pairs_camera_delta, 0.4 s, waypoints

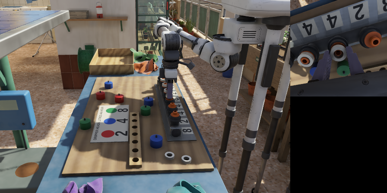R 105 -12 1053, 1 91 42, -1 42 -91, 31. Base. Camera 548, 0 -91 -42

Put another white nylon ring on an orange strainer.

position x=+1 y=+7 z=+4 grip=+15
